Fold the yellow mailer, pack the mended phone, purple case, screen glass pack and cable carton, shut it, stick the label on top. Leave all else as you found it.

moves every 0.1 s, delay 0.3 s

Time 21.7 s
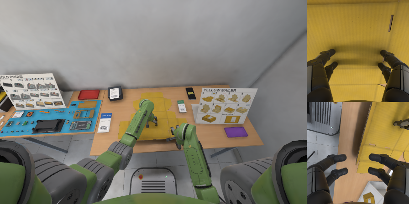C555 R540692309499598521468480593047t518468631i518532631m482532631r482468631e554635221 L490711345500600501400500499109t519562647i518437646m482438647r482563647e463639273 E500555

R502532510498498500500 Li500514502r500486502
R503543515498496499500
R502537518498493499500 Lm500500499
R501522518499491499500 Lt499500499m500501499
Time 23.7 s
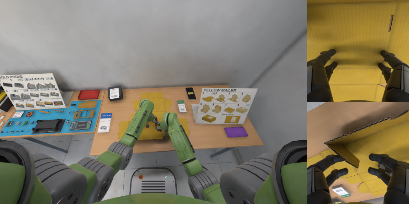C555 R522702327499598518403495524048t518467631i518532631m482532631r482469631e550638245 L490711345501600501400501499108t518562646i518438647m482438647r482563646e463640273 E500555

R536499489500496499500
R533491482499495499500 Lr500484503
R522478480499493499500t500499501
R513475492499493499500 Lt500499500
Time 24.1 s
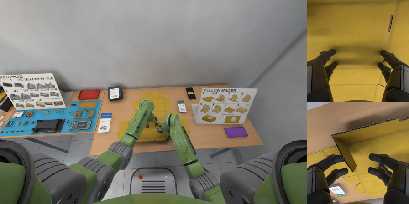C555 R527702325499598518401496514046t518470630i518532631m482532631r482469631e551638243 L490711345500600501400500499109t519562647i518438646m482438647r482562647e463640273 E500555

R510485511497494501500
R509497531496496503500
R508505545495497504500
R508509550495497504500 Li500513503
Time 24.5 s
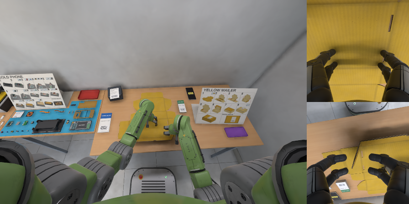C555 R536694320498598517400497505047t518469631i518532631m482532631r482469631e552635234 L490711345500600501400500499109t519562647i518438646m482438647r482562647e463640274 E500555

R509510551495496504500
R509509551495496504500
R509509551495497504500
R508510551496497504500
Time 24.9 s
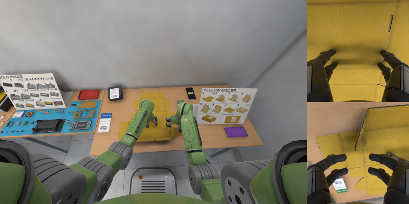C555 R539696337491599510400491500047t518469631i518532631m482532631r482469631e550636252 L490711345500600501400500499109t519562647i518438646m482438647r482562647e463640273 E500555

R508510551496497504500 Lt499499500
R506507540497498503500
R503503521
hold
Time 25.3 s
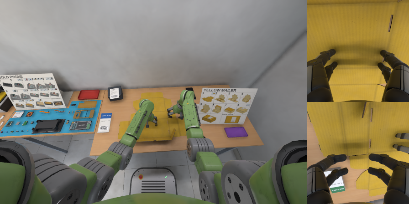C555 R543700358484599501401485496047t518469631i518532631m482532631r482469631e551631277 L490711345500600501400500499108t519562647i518438647m482438647r482562647e463640273 E500555

R499501500501500500500
hold
hold
R499513498500500502500 L497500496499498500500t501500500
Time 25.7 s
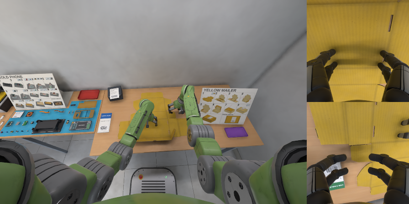C555 R544701365482598499402482495047t518469631i518532631m482532631r482469631e552626291 L490711345500600501400500499108t518562647i518438647m482438647r482562647e463640273 E500555

R498524496500500504500 L497489497499495500500
R499526495500500504500 L497487499
R499520495500500503500 L496491499i500495499r500506499
R498518494500500503500e502512500 L494497498i500490498r500513498e499498500
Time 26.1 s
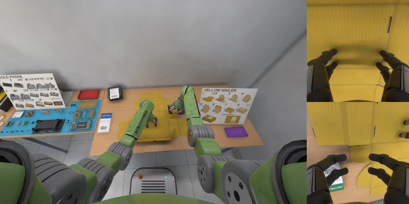C555 R544705364480598499402480495047t518469631i518532631m482532631r482469631e552626290 L490710343500600500400500497101t518562647i518445648m482438647r482553649e463640272 E500555

R490511494r500499500e498514497 L493500498i500489498r500513498e499496501
R483511493e494510497 L493501499i500493498r500508498e498498501
R487510494e496503500 L495506501r500504499
R499503500 L498513501
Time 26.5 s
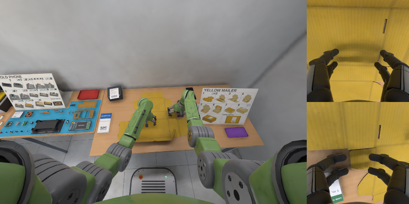C555 R543711364477597500403477495047t518469631i518532631m482532631r482469630e553629290 L488707343500600500400500495103t519562647i518443648m482438647r482556648e462639271 E500555

L500517500
Rt500498501 L501515499
L500513496r500499500
Rr500498501 L499513496
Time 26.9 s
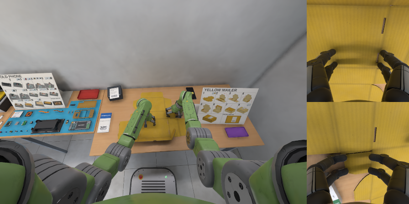C555 R540712362476597499403476495046t518470630i518532631m482532631r482470630e552631288 L487710343500600500400500495108t519562647i518438647m482438647r482562647e462639270 E500555

hold
Li500499501r500497501
R501502501t500498501r500498501 Lt499499501
R505504504500500497500 Lr500496501
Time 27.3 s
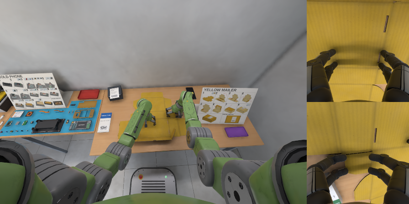C555 R540712363476597499403476494047t518469631i518532631m482532631r482469630e552631290 L487710345500600501400501495108t519563646i518438646m482438646r482564646e462639272 E500555

R510506508500500493500
R506506507500500494500
R498503504 Lr500495501
R493503501
R491502500 Li500498501
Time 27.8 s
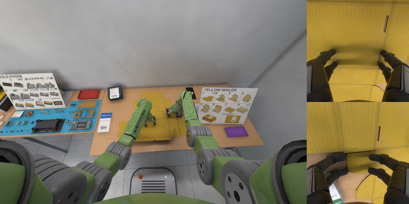C555 R542713365480598499402480495047t518468630i518532631m482532631r482469630e552630292 L487710345500600501400501495108t519563646i518438646m482438647r482564646e462638273 E500555

R492497499t500500501 Lr500494502
R495490499500500501500t500501500
R494483500501500502500r500501500
R492478500501500504500t500504499
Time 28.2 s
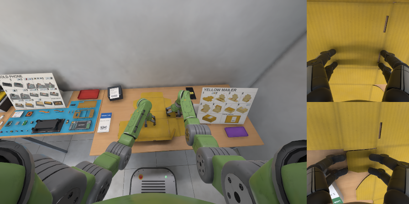C555 R540714366483599499402483495049t518467631i518532631m482532631r482467631e551630293 L487710345501600500400501495108t519563647i518439646m482438647r482564646e462638273 E500555

R487476500t500505498r500503499 Lr500493502
R483477500500500502500t500506498 Li500497500
R477480500501500501500t500506498r500504499 Lr500492502
R473484499t500507499r500504499 Lt499498501
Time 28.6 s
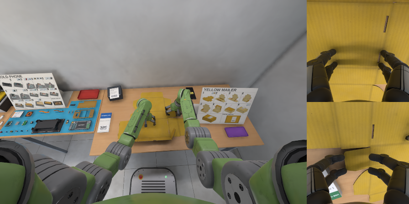C555 R538708365481598500402481494051t518464632i518532631m482532631r482465632e550631290 L487710345501600500400501495108t519563647i518439647m482438647r482564646e461638273 E500555

R469489499 Li500496500r500491502
R468495499500500501500r500503500 Lt499498500
R470504499501500500500t500503502r500500501 Lt499498500
R473511499501500498500t500500503r500498502
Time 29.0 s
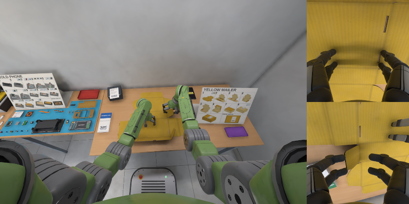C555 R531698365480598502402480494048t519467629i518532631m482532631r482468630e548631288 L486710345501600501400501495108t518563647i518439647m482438647r482564646e461638273 E500555

R475517499500500498500r500496503
R475520499t499495505r500497502
R478519501t499497502r500498500
R481521500t500497501
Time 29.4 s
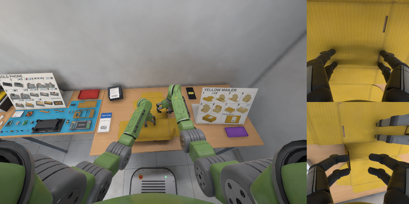C555 R520697365482598503402482494040t519475628i518532631m482532631r482472630e544631287 L487710345500600501400500495108t518561647i518437647m482438647r482562647e462638273 E500555

R486521500
R490518500t500498500 Lt500500501i500498500m500501500r500492502
R502502500 Lt500501500
R514483501t500499500
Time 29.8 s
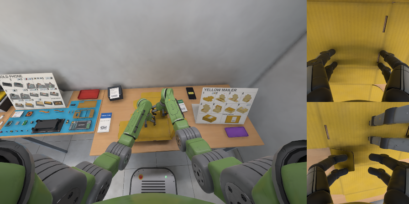C555 R511706364483598502402483494046t518470632i518532631m482532631r482469631e540631289 L487710345500600501400500495108t518561647i518437647m482438647r482562647e462639272 E500555

R526475502 Li500498500
R532478502
R536486503t500500499
R538491503t500501499 Li500498500
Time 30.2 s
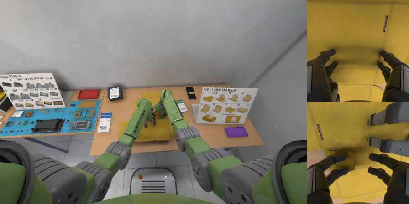C555 R511706363482598503402482494048t518468632i518532631m482532631r482468631e540631288 L487710345500600501400500495108t518562647i518438646m482438646r482563647e462638272 E500555

R535485500t500501499
R531476495
R531482488t500500499
R534497479498500499500 Lr500491502
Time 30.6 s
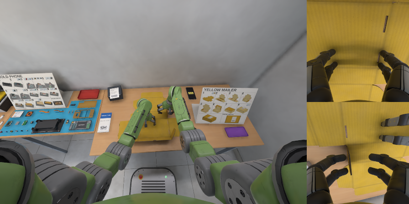C555 R525700364482598503402482494048t518468632i518532631m482532631r482468631e545631287 L487710345500600501400500495108t518562647i518438646m482438646r482563647e462638272 E500555

R538509473 Lt501500500i500498501
R539513472498500500500
R539516471498500500500
R538516470
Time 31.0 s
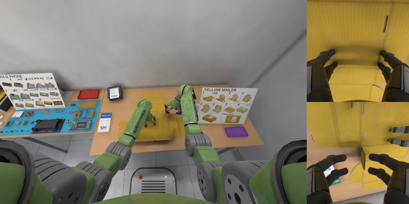C555 R539693359482598503402482494047t518468631i518532631m482532631r482468631e550633281 L487710345500600501400500495108t518562647i518438646m482438646r482563646e462639272 E500555

R538516470498500499500 Lr500490501
R537515472
R525510482 Lt500501500i500499500r500490502
hold
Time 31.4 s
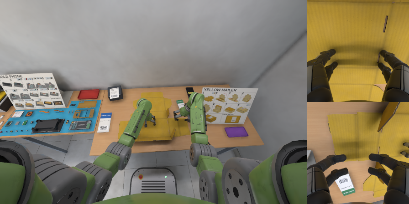C555 R555699347482598501402482494048t518468630i518532631m482532631r482468631e555637271 L487710345500600501400500495108t519562647i518438647m482438647r482563646e462639272 E500555

R501501500 Lm500499500
Lm500499500
Lt499500500
hold
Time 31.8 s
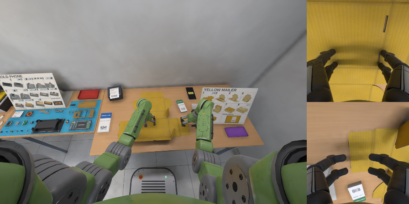C555 R565703339482598500402482495048t518468630i518532631m482532631r482468631e556638265 L487710345500600501400500495109t519562646i518438646m482439647r482563646e462638273 E500555

R500505501
R499516501
R499524501 Li500499501r500490503
R498528501
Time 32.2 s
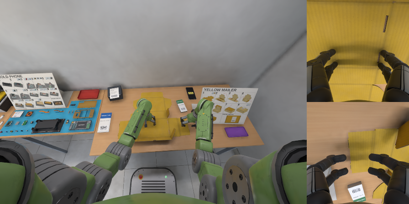C555 R565703339483598500402483495048t518468630i518532631m482532631r482468631e556638265 L487710345500600501400500495109t519562646i518438646m482438647r482562646e462639272 E500555

R497522502 Lm500498500
R495513500500500500500 Lm500499500
R493503501
R491503499 Lm500501500
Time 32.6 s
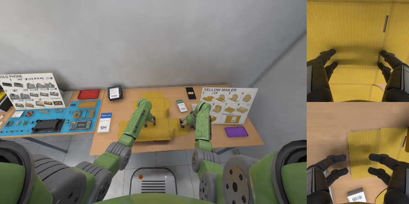C555 R565711339483598499402483495048t518468630i518532631m482532631r482468631e556639266 L487710345500600501400500495109t518562646i518438646m482438647r482562646e462639272 E500555

R492499499500500501500
R494492499499500503500t500500501 Lr500489502
R495485500499500504500
R493481500499500504500t501504500
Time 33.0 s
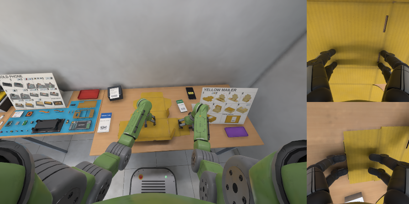C555 R563714340483599500402483495048t518468630i518532631m482532631r482468630e556640266 L487710345500600501400500495109t518563646i518438647m482437647r482562647e462639273 E500555

R490479499500500504500t501505499r500503500
R485477499500500504500t501506499r500504500
R481479498499500503500t500505499i500498499m500498499
R478482498t499508499i500494498m500494498r500509498 Lt501499500i500498500
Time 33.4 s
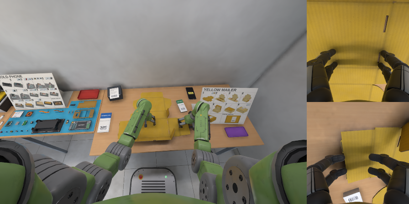C555 R561709339480598499402480494051t518464632i518532631m482532631r482465631e555639266 L486710345500600501400501495108t518563646i518438647m482438647r482563646e461639272 E500555

R474486498499500502500t499507499
R471491498t500507499i500495499m500495499
R472498499t500505499i500496499m500496499r500506499 Lr500488503
R476506499t500506500i500493499m500493499r500507499 Lt500500501
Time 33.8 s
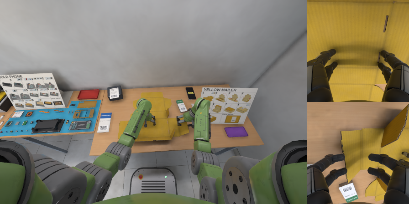C555 R556699339477597500403477494049t519465631i518530630m482530630r482467631e554638264 L486710345501600501400501495108t518563646i518438647m482438647r482563646e461639273 E500555

R481512499499500500500t500505500i500493499m500493499r500506499
R487515499500500497500t500504501i500493499m500493499r500505500
R495515501500500494500t500502501i500494498m500494498r500504500 Li500499501
R506513503500500491500t500503500i500494499m500494499r500503501 Lr500489502
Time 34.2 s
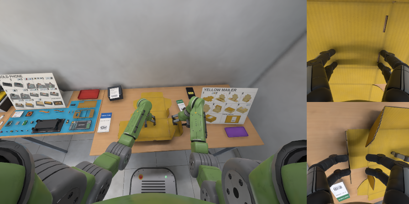C555 R546696339477597499403477494033t519475628i518524629m482524629r482477628e553638263 L487710345500600501400500495109t519562646i518437646m482438646r482562647e462639273 E500555

R513508506500500489500t500502501i500499501m500499501r500501502
R515507506501500488500t500502501i500499502m500499502r500501502 Lt499500499
R513505506501500490500t500503501i500499501m500499501r500502501
R508503504500500494500t500504500i500497500m500497500r500505500
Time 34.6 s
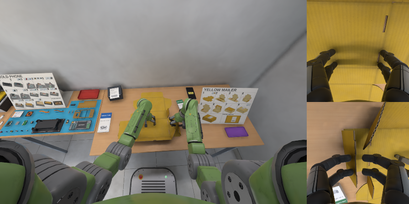C555 R544701339485599499401485494020t519480628i518516627m482516627r482483627e551639262 L487710345500600501400500495108t519562647i518437646m482438646r482562647e462638273 E500555

R504502502t500504499i500495499m500495499r500506499
R503502501500500499500t500504498i500494498m500494498r500507498 Li500500501
R503502501t500504499i500494498m500494498r500507498
R503501501500500499500t500505499i500494498m500494498r500507498
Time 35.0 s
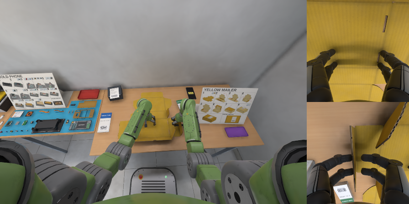C555 R550703340498600500400498495015t519483629i518514628m482514628r482484629e551639264 L487710345500600501400500495109t518562646i518437647m482438646r482562647e462639273 E500555

R501497501t500505499i500495498m500495498r500506498 Lr500489502
R498492501t500505499i500495499m500495499r500506498
Ri500495499m500495499r500507498
hold
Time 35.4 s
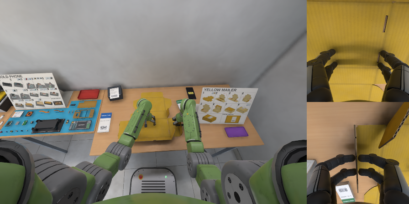C555 R551704340499600500400499495003t519488628i518508627m482508627r482490627e551639264 L487710345500600501400500495108t518562646i518437647m482438646r482562647e462639272 E500555

R500500501t500503499i500495498m500495498
hold
L500501501500500500500
Lr500489502
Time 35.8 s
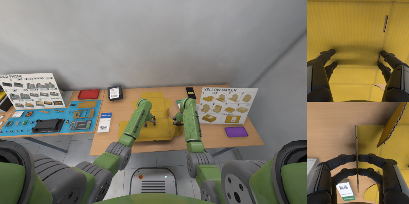C555 R551702340500600500400500495000t519491628i518506627m482506628r482491628e550639264 L487710345500600501400500495108t518562646i518437647m482438646r482562647e462639272 E500555

Li500501500
Lr500495501
Lr500496501
Rr500507496 Lr500497500
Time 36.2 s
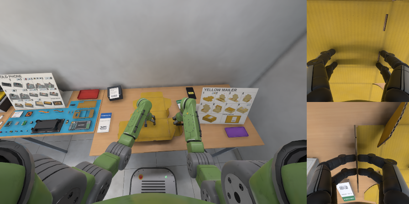C555 R551701340499600500400499495000t519491629i518506628m482506628r482491628e550639262 L486710345500600501400500495109t518562646i518437647m482438646r482557647e462638271 E500555

R500503499 L499506496499500499500r500498500
R501507498i500495497 L498513493i500501499r500499500
R499502498 L498516491498500499500r500500501
R495491498 L498516491r500501501
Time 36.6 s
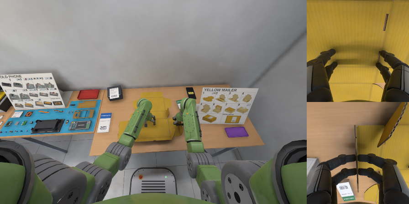C555 R551701340500600500400500495000t519491629i518506628m482506628r482491628e550639262 L487710345500600501400500495108t518562646i518437647m482438646r482557647e462638271 E500555

R490480499500500499500m500495497
R484475499 Li500501501r500501501
R477474499 Lr500502501
R471475498
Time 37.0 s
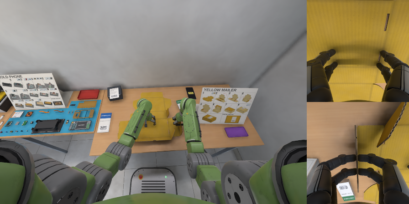C555 R550700340500600500400500495000t519491629i518506628m482506628r482491628e550639263 L486710345500600502400500495108t518562646i518438646m482438646r482559646e461638272 E500555

R467480498m500494496 Lt501500501r500503502
R463485498 Li500500502m500499501r500504502
R463491498i500493495 Lm500498500
R464497498 Lm500499500r500505501
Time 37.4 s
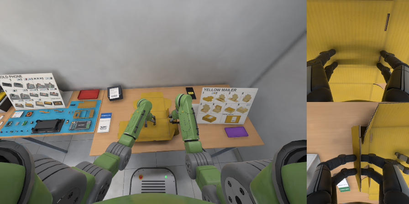C555 R540690339501600501400501495001t519490629i518507629m482507629r482490629e548637263 L487710345500600502400500496108t518562646i518438646m482439646r482559646e461639272 E500555

R485501499t500503499i500491494m500491494 Lr500505500
R515502501 Li500498501r500506500
R537506502t500502500i500490493m500490493r500507498 Lr500507499
R543512502 Li500498500
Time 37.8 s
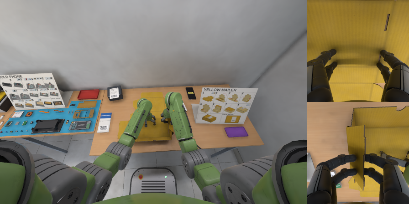C555 R527686339501600500400501495003t519490628i518509630m482510630r482490628e545636265 L487710346500600502400500496107t519562647i518439647m482437647r482559648e461638272 E500555

R534513502t500501500i500496498m500496498r500503499 Lr500508499
R519509501t500500499i500502502m500502502r500501500 Lr500508499
R507504500t500499500i500504502m500504502r500499500 Li500497500r500509499
Rt500498499i500504501m500504501r500498499 Lr500509499
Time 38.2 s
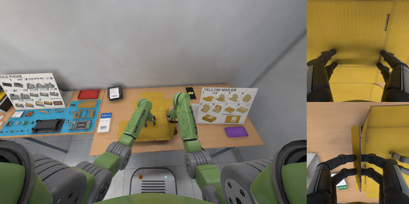C555 R540689339500600500400500495000t519490628i518507628m482507628r482490628e547636264 L487710346500600502400500496107t519562647i518439647m482437647r482559648e461638272 E500555

Rt500497500i500504500m500504500r500497499 Li500496500r500509498
R499500501t500496500i500504500m500504500r500496500 Lr500510498
Rt500492502i500510501m500510501r500491502
Rt500492502i500509501r500491502 Li500495500r500511498
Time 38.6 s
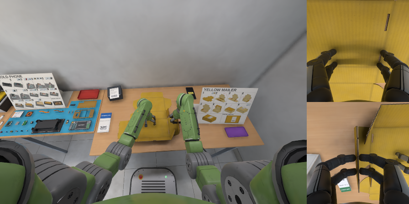C555 R544690339500600500400500495005t519489628i518510630m482510630r482489628e549637263 L487710345500600502400500496107t519562647i518439647m482437647r482560647e462638272 E500555

Rm500507501r500493502 Lt499500499i500495499
Lr500510498
Rt500499501r500499501 Lr500497500
R499490500i500501500 Lt500495501i500504500m500505500r500492501
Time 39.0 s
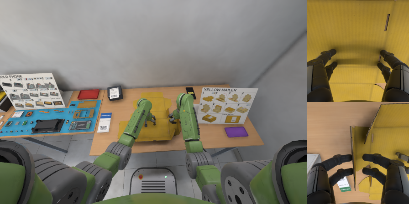C555 R544690339500600500400500495022t519481630i518519630m482519630r482481629e549637263 L487710345501600501400501495107t519561647i518439647m482437647r482565646e461638272 E500555

R497471500 Lt501490501i500510500m500511500r500486501
R489460501t500496500i500505500m500505500r500496500 Lt501489501i500513500m500513500r500485501
R477466500t500490501i500510500m500510500r500490500 Lt500492501i500515501m500515501r500484501
R464479499t500487504i500515506m500515506r500485506 L497504491t500502501i500517502m500516502r500482502
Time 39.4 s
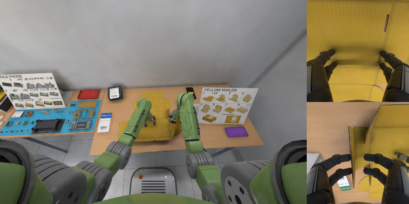C555 R544688339500600500400500495026t519479631i518521631m482521631r482479630e549637263 L487710345501600500400501495108t518561646i518437646m482437646r482566645e462638273 E500555

R453491498t500487509i500517513m500517513r500483513 L497483490i500517502m500516501r500482502
R449500498t500483514i500518514m500518514r500482514 L497463489i500515497m500515497r500484500
R452508496t500482511i500514509m500514509r500486509 L498448491i500513490m500513490r500486493
R462518495t500481506i500517504m500517504r500483504 L493454483501493500500i500513485m500513485r500487488
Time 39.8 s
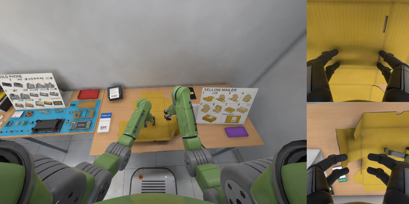C555 R533676339501600501400501495048t519468634i518532634m482532634r482467634e547632265 L486710343501600500400501495094t518559647i518448646m482448646r482555646e461638271 E500555

R475533496t500485502i500516502m500516502r500484502 L487466474503479498500t500492500i500508495m500508495r500489493
R486544498t500489500r500488501 L481480464505467497500t500475500i500517496m500517496r500481495
R492550501i500514499m500510499 L482484456507462496500t500490500i500496497m500498497r500499496
R495548501i500512498 L477491452507459497500t500492499i500493495r500501494
